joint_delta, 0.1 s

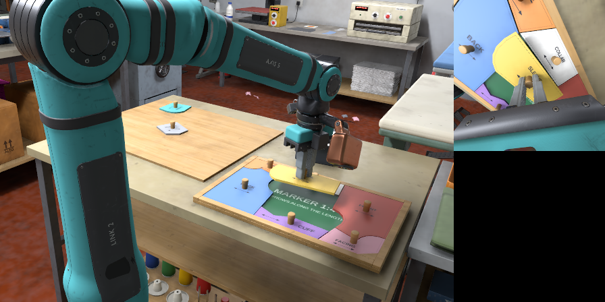R joints 28 -9 119 0 71 97, 489 -227 869, 0 0 -100, 82 -57 0, 14. Camera -429 -352 1322, 86 30 -41, 35 -94 5

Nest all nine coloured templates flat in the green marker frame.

R501505516498477505486
